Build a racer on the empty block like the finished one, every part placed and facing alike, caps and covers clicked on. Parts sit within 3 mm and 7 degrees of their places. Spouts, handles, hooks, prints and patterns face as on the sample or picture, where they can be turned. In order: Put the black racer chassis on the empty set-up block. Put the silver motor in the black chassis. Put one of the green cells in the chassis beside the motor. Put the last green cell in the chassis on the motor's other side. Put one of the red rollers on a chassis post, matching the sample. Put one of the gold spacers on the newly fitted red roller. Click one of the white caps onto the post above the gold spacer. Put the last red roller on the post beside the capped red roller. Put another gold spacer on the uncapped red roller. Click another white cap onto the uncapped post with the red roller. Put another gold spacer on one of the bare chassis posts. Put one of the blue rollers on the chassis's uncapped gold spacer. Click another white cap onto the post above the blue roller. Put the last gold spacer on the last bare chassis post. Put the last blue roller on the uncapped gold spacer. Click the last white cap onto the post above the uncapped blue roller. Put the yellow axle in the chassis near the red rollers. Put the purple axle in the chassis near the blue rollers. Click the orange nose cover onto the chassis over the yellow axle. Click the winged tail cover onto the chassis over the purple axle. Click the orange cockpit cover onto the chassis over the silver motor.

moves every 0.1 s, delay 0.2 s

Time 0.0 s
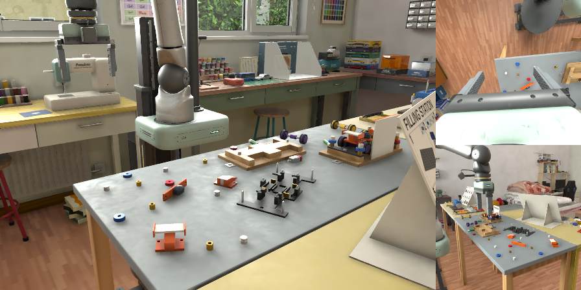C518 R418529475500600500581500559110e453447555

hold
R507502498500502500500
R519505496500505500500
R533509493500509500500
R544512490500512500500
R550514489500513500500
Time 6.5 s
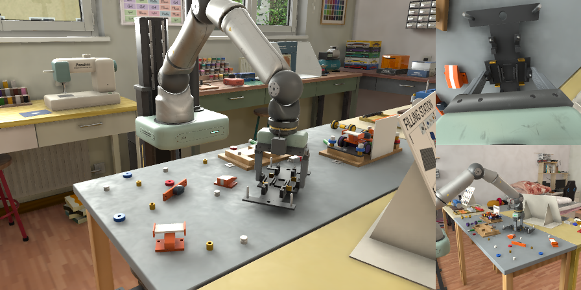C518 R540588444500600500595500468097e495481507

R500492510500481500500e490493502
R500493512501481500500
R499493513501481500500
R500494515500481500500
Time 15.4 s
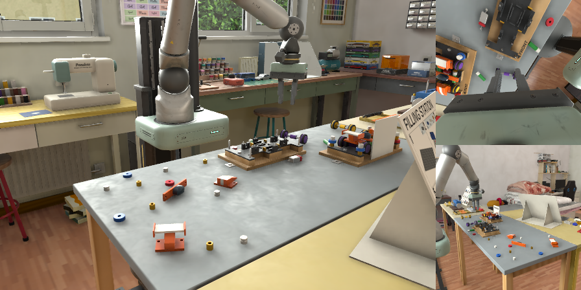C518 R558556531500600500409500542030e478455534

R501510485501488500513
R501513479501484500500
R502516475500482500509
R501517474499481500500
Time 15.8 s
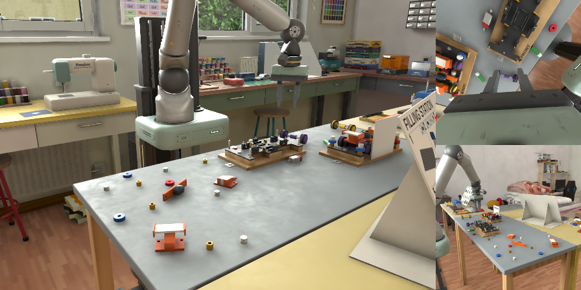C518 R559560527500600500405500530040e479459527

R501516474500481500508
R502516474500481500500
R502518473500481500509
R501519472500482499500
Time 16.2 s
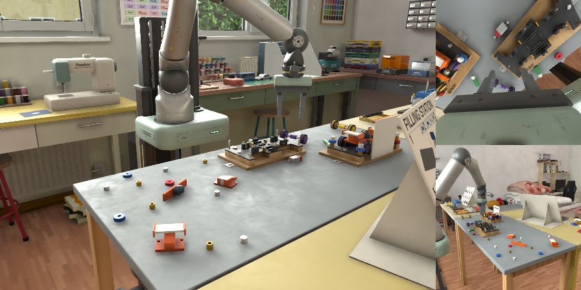C518 R559567515500600500400500501057e480466517

R501520472500482499508
R502521474499481500500
R502521478499481500504
R501519483500481500500
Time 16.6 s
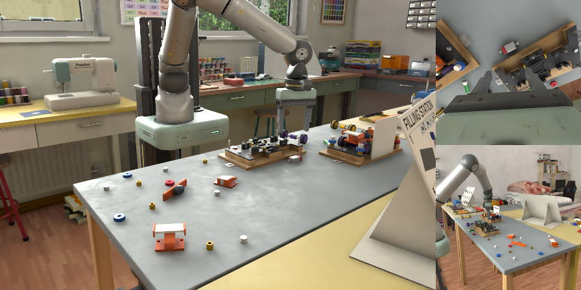C518 R560574504500600501403500477074e480473509

R500516487500484500500
R501512492500488500500
R500507497500492500500
R500503499
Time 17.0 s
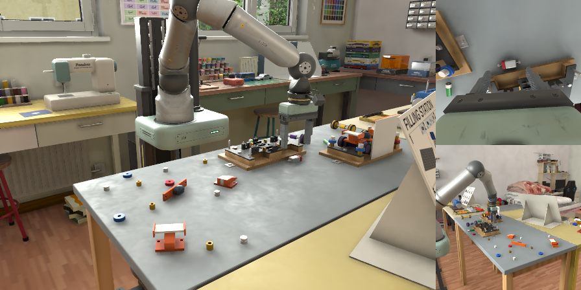C518 R561583496500600500414500449078e481482500

hold
hold
hold
hold
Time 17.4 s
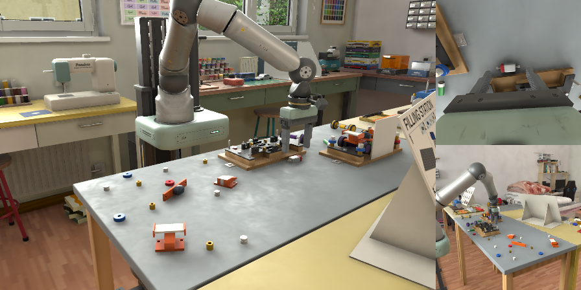C518 R561585495500600500417500445078e481483500

R500507500
R500514500500501500500e502508495
R500518500e504510494
R500517501e505508495
R501513501e504506496
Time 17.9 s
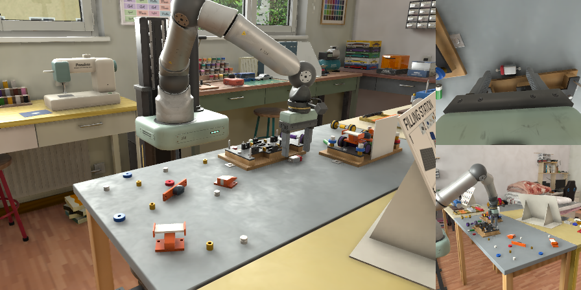C518 R561590495500600500416500445078e483486498

R500509500
hold
hold
R500500500500500499460
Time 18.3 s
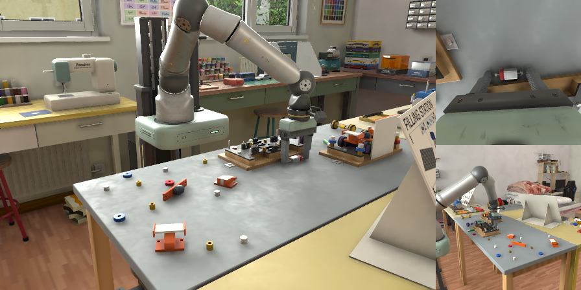C518 R561594496500600500416500445078e484487497

R500500500500500499460
R500500500500500500460
R501500500500500500490
R500500500500500500490
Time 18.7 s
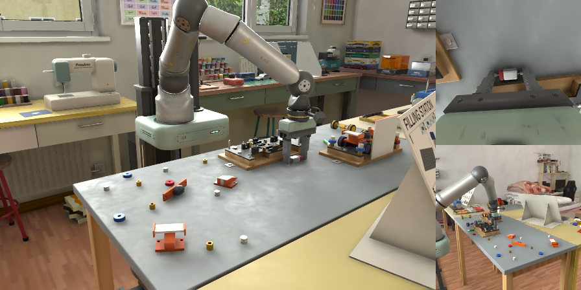C518 R561594496500600500416500445060e484487497

R500500500500500500490
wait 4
R500495500500504500500
R500490500500508500500
R499487500500512500500
R499486500500516500500
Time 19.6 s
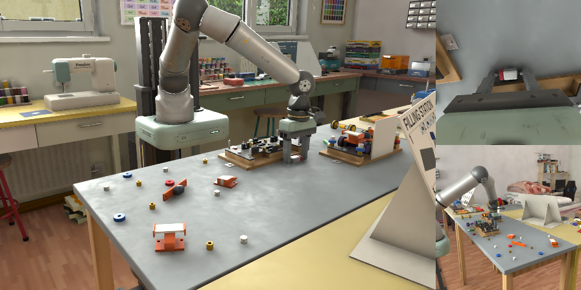C518 R561592496500600500414500449060e484486498

R499485500500518500500
R500485500500518501500
R500485500500518501500
R500485500500518500500
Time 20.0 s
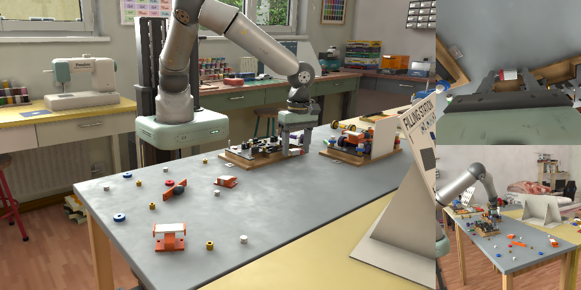C518 R560586496500600500404500471060e483481502

R500485500500518500500
R500485500500518500500
R500485501500519500500
R499485501500519500500
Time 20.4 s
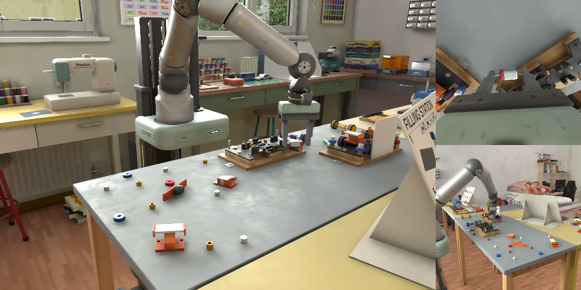C518 R561580496500600500400500499060e483475507

R499485500500518500500
R499485500500518500500
R499485500500518500500e497492508
R499486501500518500500
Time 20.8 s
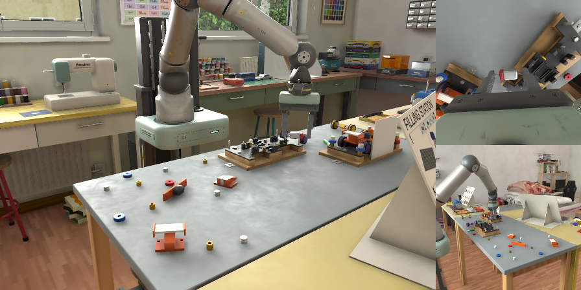C518 R560574496500600500403500523060e482472510

R497488501500518500500
R497490502500518500500
R497491501500518501500
R497492502500518501500
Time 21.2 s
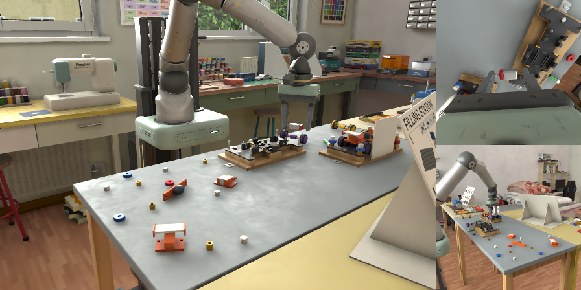C518 R559567496500600500415500552060e481467516

R496493502500518500500
R495494502500518500500
R495496503500518500500
R495497503500518500500
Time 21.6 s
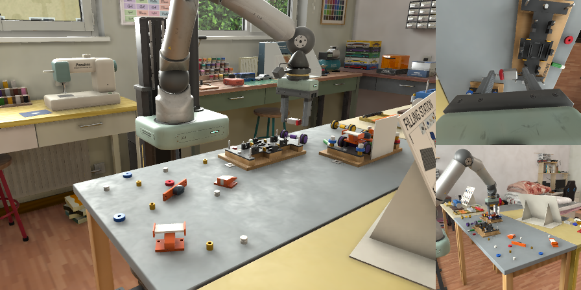C518 R558564497500600500433500574060e481463521

R494498503500519500500
R493500503500519500500
R493501504500518500500
R493502504500518500500
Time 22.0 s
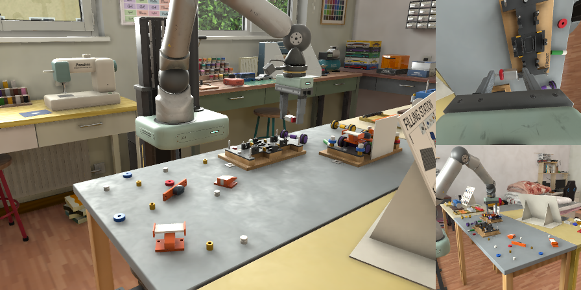C518 R556563498500600500453500588060e480461524

R493503504500518500500
R492505504500518500500
R490507505500518500500
R489508505500518500500
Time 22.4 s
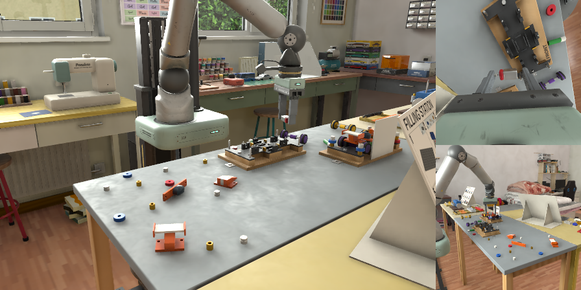C518 R552564500500600500483500599060e480458529

R489509506500518500500
R490510506500518500500
R490510505500518500500
R490510504500518500500
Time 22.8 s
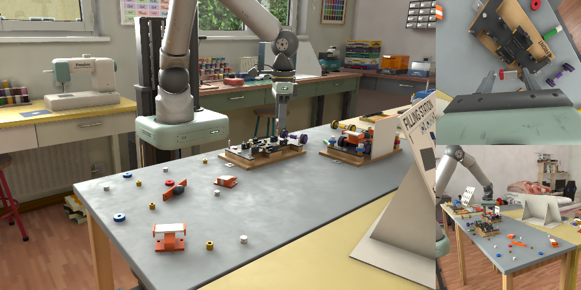C518 R547568502500600500511500599060e480456532

R491510505500518500500
R492511504500518500500
R492511504500519500500
R493511504500519500500e501501499
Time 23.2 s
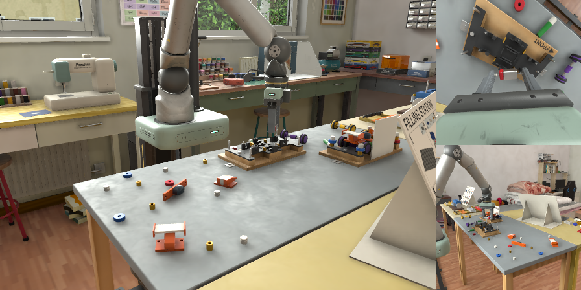C518 R544572504500600500534500594060e480456534

R494511503500518500500
R495512502501518500500
R495511503500518500500
R496511502500517500500
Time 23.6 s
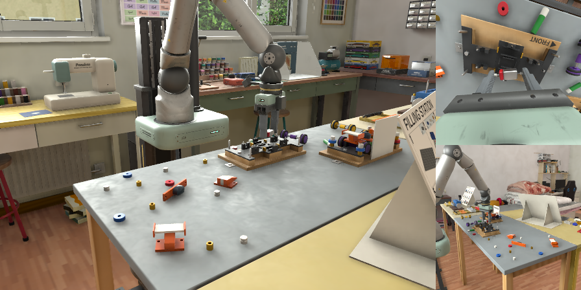C518 R540578506500600500562500578060e482456534

R497508502500513500500
R498506501500509500500
R499503500500505500500
R500501500
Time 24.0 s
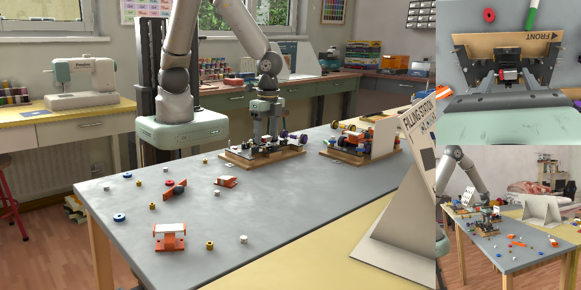C518 R539582507500600500577500563060e484457534

hold
hold
R500502500
R500504500
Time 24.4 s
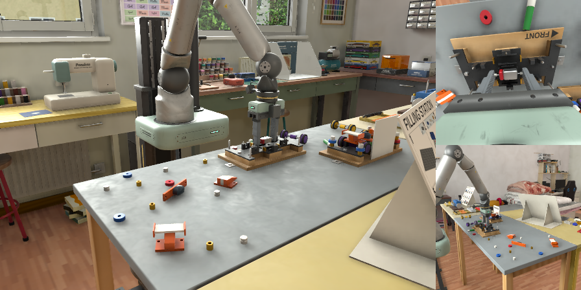C518 R539582507500600500580500560060e484457534

R500505500
R500505500
R500505500
R500506500
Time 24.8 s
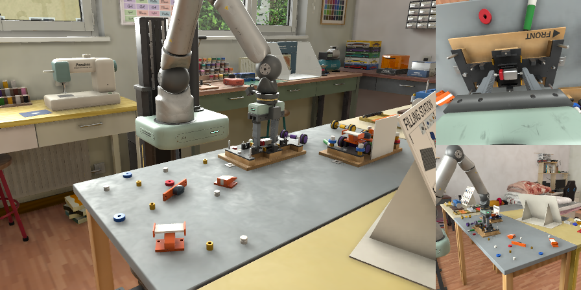C518 R539584507500600500580500560060e485458533

R500506500
R500506500
R500507500
R500509500
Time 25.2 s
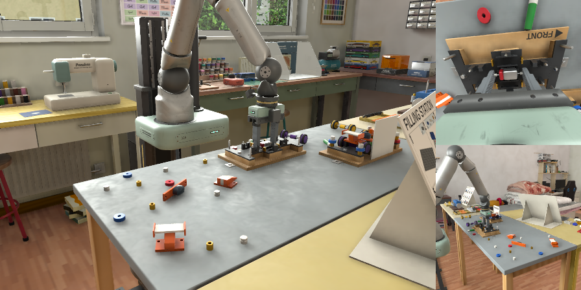C518 R539586507500600500580500560060e486458532

hold
hold
R500505500
R500501500
R500500500
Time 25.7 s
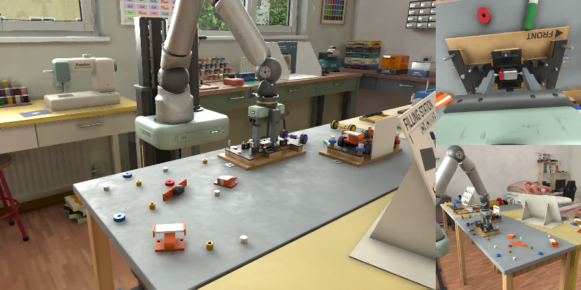C518 R539586507500600500580500560060e486458532

R500500500500500500511
hold
hold
hold
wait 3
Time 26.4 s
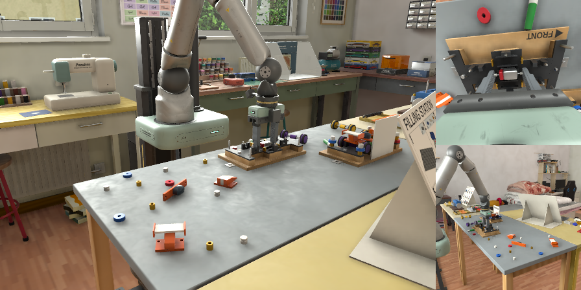C518 R539586507500600500580500560060e486458532

hold
R500491500500499500500
R502482501500497500500
R507479504500491500500
R515482507500485500500
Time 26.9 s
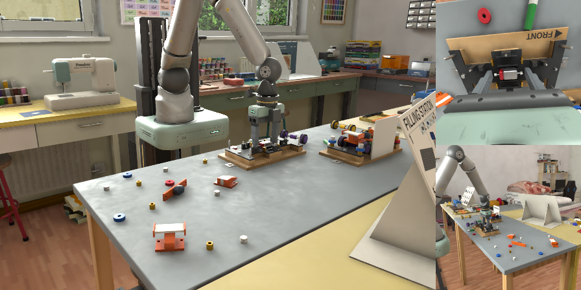C518 R539583507500600500579500561071e484457534

R526486512500482500500
R536490518500481500500
R542496521500482500500
R545499522500482500496
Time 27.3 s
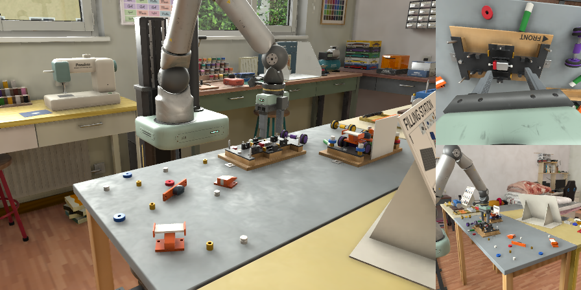C518 R545576510500600500566500575071e484456536

R545501522500481500500
R544501522500481500500
R543501522500482500500e526518491
R543502521500481500496
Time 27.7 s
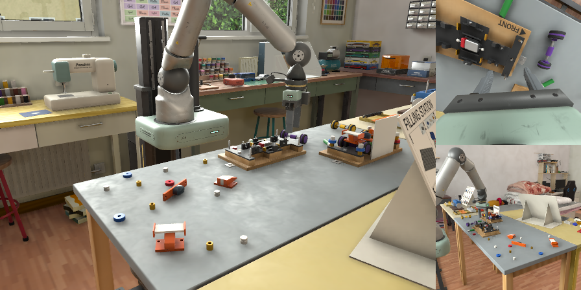C518 R564575519500600500543500591067e494461533

R543504521500481499500
R543506521500482499500
R537512518500482500500
R529518514500482500500
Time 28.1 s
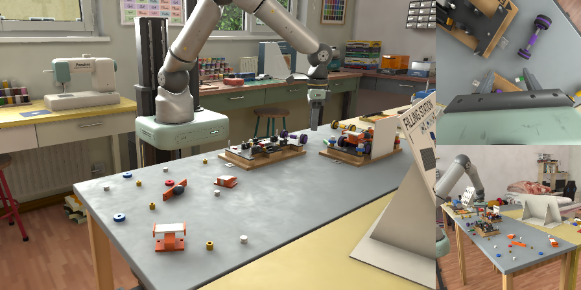C518 R586576530500600500512500599063e510472530

R519518509500485499500
R510515505500490499500
R504508502500495500500
hold
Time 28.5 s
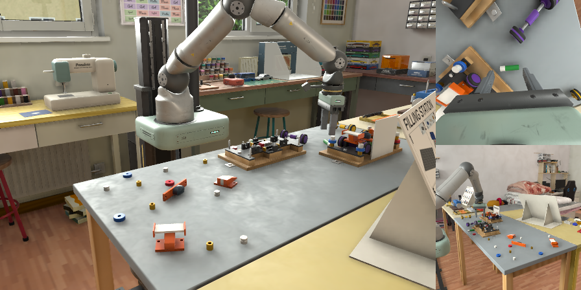C518 R597583536500600500487500599063e519480529

hold
hold
hold
R500507500500504500500
R500514500500507500500
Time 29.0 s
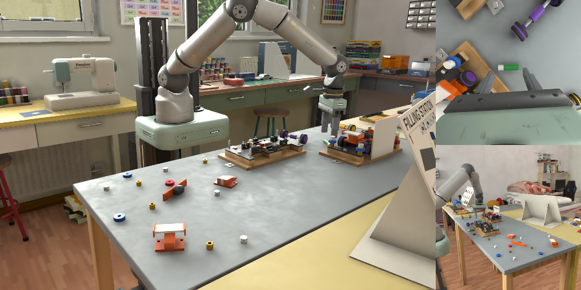C518 R597585536500600500485500599063e520481529

R500515500500505500500
R500512500
R500507500
hold
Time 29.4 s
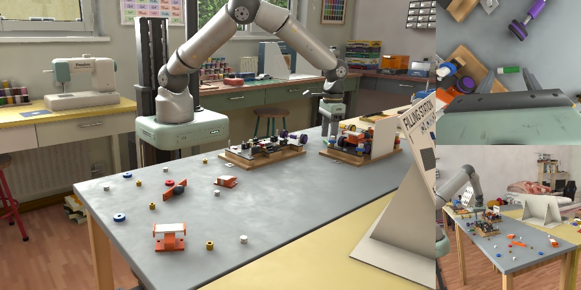C518 R597589536500600500491500600063e521482529

hold
R500500500500501500460
R500500500500501500460
R500500500500500500460
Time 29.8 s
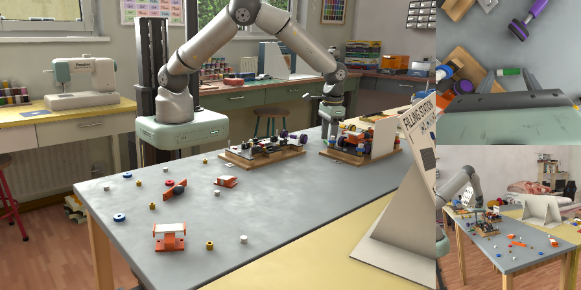C518 R597591536500600500492500600062e522483529

R500500500500500500490
R500500500500500500490
R500500500500500500490
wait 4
R498494499500503500500
R495488498500506500500
R484483494500511500500
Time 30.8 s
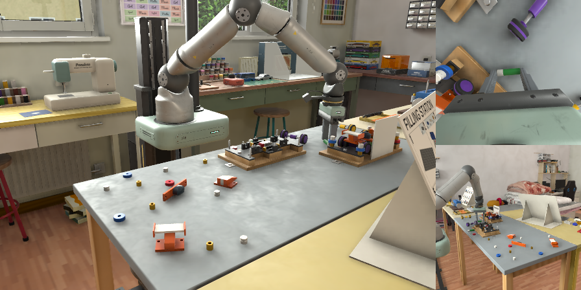C518 R597591536500600500493500600052e521482529

R472481490500515500500
R462481487500515500500
R457483485501515500500e464473500
R455485483501516500500e464475502
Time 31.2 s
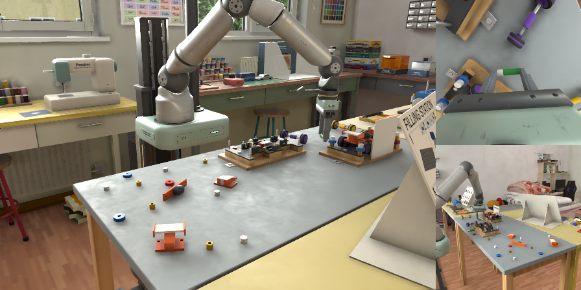C518 R590584533500600500508500600052e515475531

R455486483500517500500e465476507
R455487485500517501500
R455487484500517501500
R455487483500517500500
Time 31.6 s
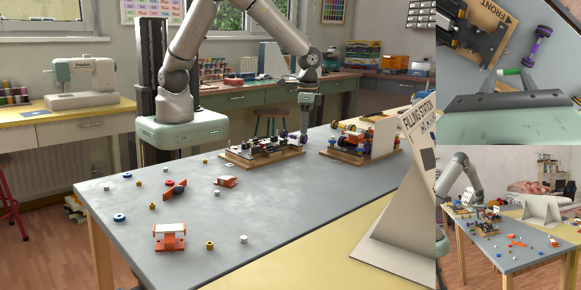C518 R571578526501600500532500595052e499464532

R455488484500517500500
R456491484500517501500
R460497485500517501500
R467507488500517500500
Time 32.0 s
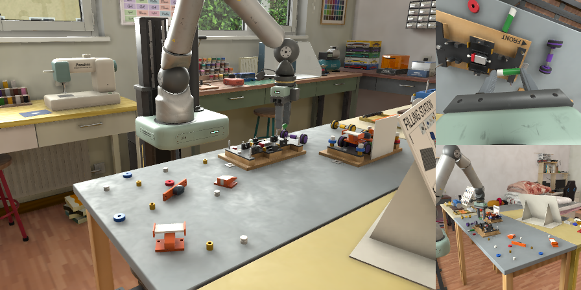C518 R549571518501600500558500581052e482453541

R474515491500516500500
R484518494500513501500
R491516497500509501500
R497509499500504500500
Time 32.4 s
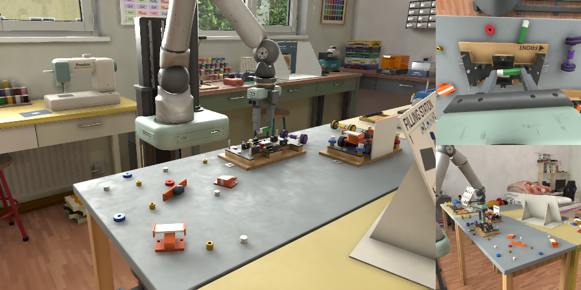C518 R536574514501600500575500567052e479452543

R499503500
hold
hold
R500502500
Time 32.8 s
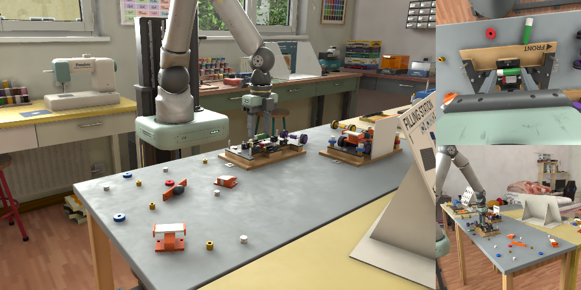C518 R534579513500600500580500560052e480453541

R500504500
R500505500
R500505500
R500507500
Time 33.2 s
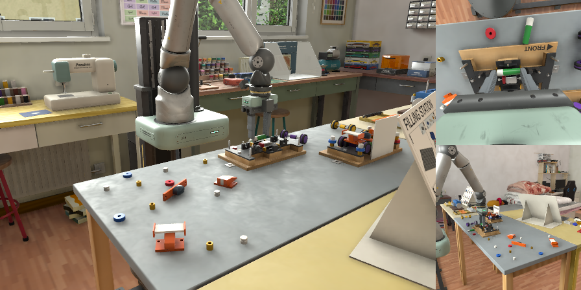C518 R534580513500600500580500560052e480453540

R500509500
R500510501
R500513501
R500513501
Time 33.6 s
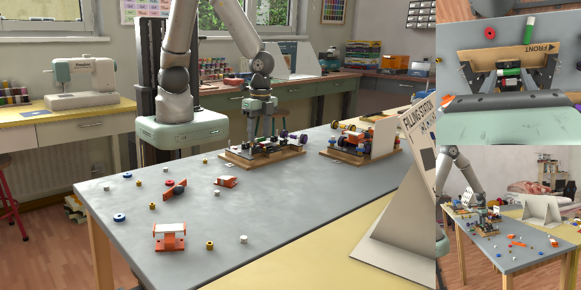C518 R534582513500600500580500560052e482454539

R500513500
R500512500
hold
hold
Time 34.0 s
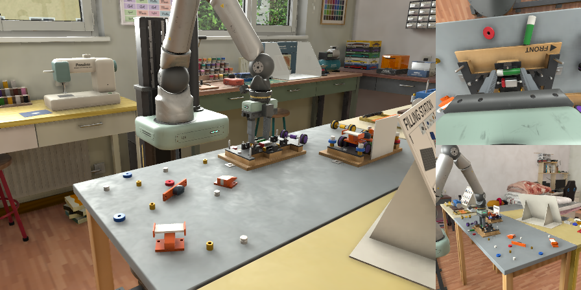C518 R534583513500600499580500560052e483455538

R500506500
R500501500
R500500500
R500500500500500500511
hold
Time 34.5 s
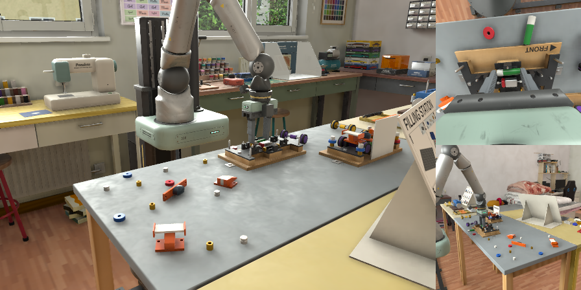C518 R534583513500600500580500560052e482455538

hold
hold
R500496501500496500500
R500492502500492500500
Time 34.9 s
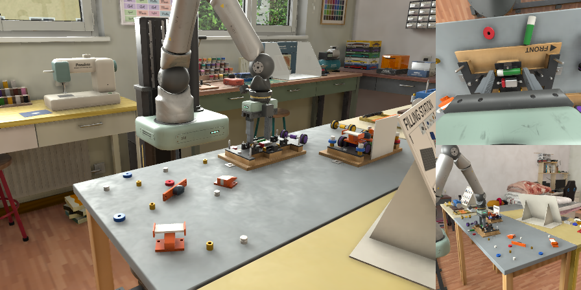C518 R534583513500600500580500560063e482455538

R499490503500488500500
R500490504500484500500
R500491506500482500500
R499493508500482500500
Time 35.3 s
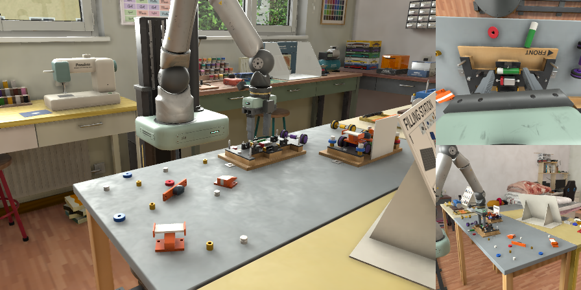C518 R534580514500600500570500571063e480454539

R499494510500482500500
R500496512500482500497e494497502
R500498514500482500500
R499499515500482500497
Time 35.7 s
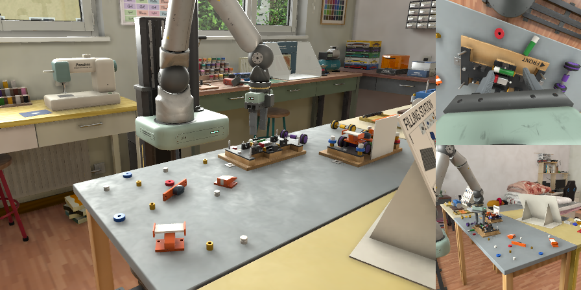C518 R534576518500600500545500589061e477452542

R499500517500482500500
R499502517501482500500
R499503516501482500500
R499504515500482500500
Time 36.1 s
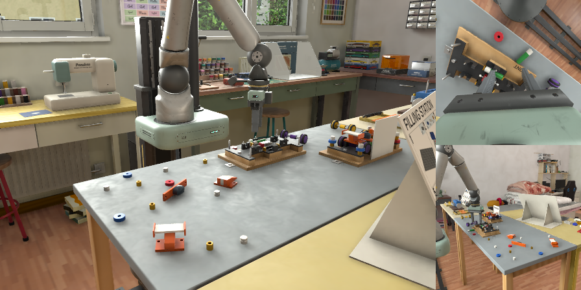C518 R533577525500600500519500598058e476451545

R500505514500482500500
R500507513500481500500
R499508511500481500500
R499509510500482500500
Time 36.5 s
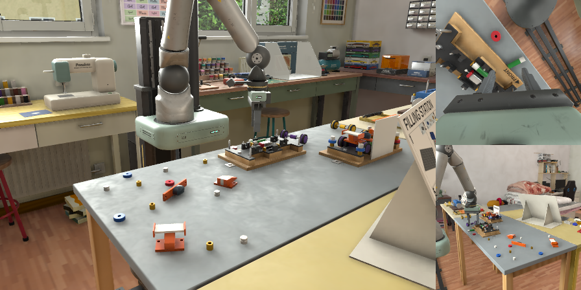C518 R533578531500600500494500600058e476451545

R500510508500483500500
R500510507500483500500
R500509505500486500500
R500507503500491500500
